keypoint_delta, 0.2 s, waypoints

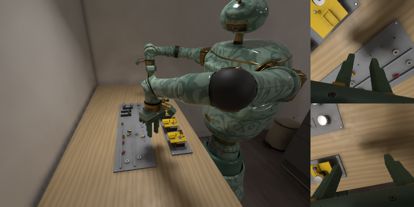R -33 348 1003, 1 100 0, -17 0 99, 78. L -4 408 503, 1 100 0, -70 0 -72, 29. Base. Camera 495, 1 47 88, 100 -1 0

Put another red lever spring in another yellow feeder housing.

R500500500 L444501482510499491489499507 B500500500
